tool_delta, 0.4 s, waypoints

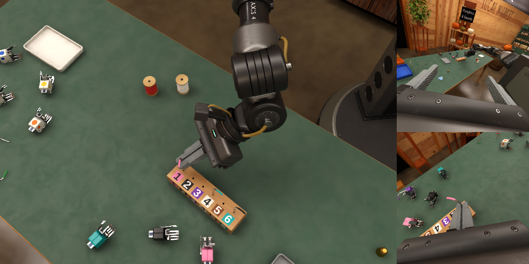R -58 742 303, -73 64 -25, -32 0 95, 2. L 809 420 220, -98 19 0, -1 -4 100, 110. Camera 820, -3 89 45, 100 4 0

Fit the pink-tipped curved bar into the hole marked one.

R496500503499500501499 L500500500
